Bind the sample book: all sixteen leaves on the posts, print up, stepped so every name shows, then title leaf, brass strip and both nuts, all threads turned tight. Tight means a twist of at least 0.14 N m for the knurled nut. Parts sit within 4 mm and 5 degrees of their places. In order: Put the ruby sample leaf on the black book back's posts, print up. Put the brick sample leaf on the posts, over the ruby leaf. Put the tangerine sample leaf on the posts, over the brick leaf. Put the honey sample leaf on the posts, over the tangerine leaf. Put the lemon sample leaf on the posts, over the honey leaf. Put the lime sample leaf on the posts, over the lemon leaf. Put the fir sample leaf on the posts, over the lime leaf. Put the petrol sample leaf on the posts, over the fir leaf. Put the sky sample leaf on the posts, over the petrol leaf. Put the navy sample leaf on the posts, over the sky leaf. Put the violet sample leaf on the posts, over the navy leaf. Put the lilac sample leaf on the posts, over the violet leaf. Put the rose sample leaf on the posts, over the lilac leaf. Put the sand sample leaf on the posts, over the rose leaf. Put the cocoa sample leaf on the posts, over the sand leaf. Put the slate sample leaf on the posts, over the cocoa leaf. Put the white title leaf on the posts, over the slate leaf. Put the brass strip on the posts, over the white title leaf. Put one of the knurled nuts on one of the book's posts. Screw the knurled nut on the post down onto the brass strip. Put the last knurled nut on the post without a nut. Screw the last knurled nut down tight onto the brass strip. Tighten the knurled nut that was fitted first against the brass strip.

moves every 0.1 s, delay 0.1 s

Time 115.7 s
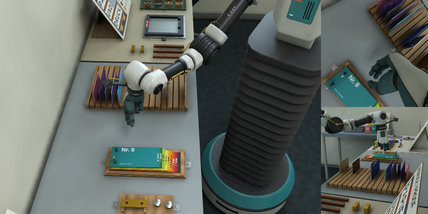C547 R472730446506584447469552579009t515534624i524559625m506559625r490541562l478540557e544687498

R486477525515468509500
R486481526514468510500r500500502
R487485525513468512500r500500502l501500501
R487490526512468513500r500499501
R488495526510468514500r500499501
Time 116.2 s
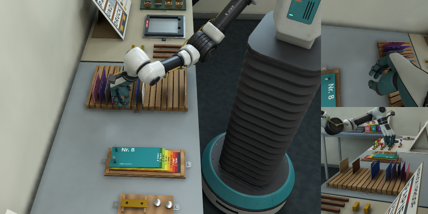C547 R464721460512596476422524557009t515535624i524559625m506559625r490541565l478540559e541688503

R490499525508468515500
R492504525506468516500
R493508524504468516500
R495511523502470515500
R498512520500473513500
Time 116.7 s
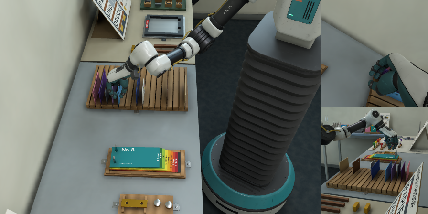C547 R458723473494599491400494506009t515535624i524559625m506559625r490540566l479540559e543696527

R500512516499477511500
R501510512498482509500
R502508509498486507500
R502504505499492503500
R501501502499497501500
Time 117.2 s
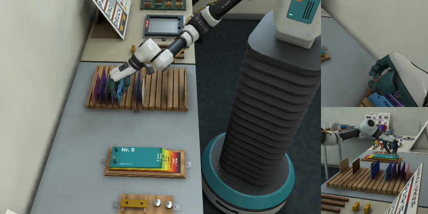C547 R457729480481597486407478472009t515535624i524559625m506559625r490540566l479540559e545695552

hold
hold
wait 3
R500499499
hold
hold
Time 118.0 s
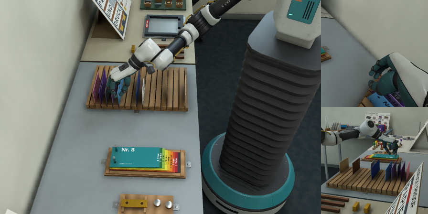C547 R457730481481597485407477471009t515535624i524559625m506559625r490540566l479540559e545695553

hold
B501500499
B504504491
B511509475
B520515458
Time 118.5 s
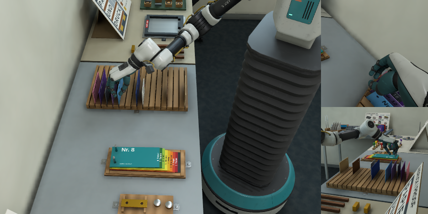C547 R456730483481597485406477473009t515535624i524559625m506559625r490540566l479540559e545695553

B527520445
B531523436
B532524434
B531523436
B526519445
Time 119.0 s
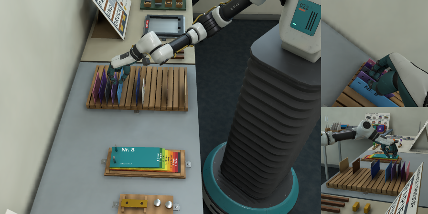C547 R455729502478597490403477494009t515535624i524559625m506559625r490540566l479540559e556695552

B520514458
B512508475
hold
hold
hold
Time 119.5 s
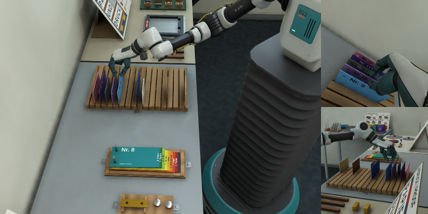C547 R455730513477597492403478505009t515535624i524559625m506559625r490540566l479540559e563694552

hold
hold
hold
hold
hold
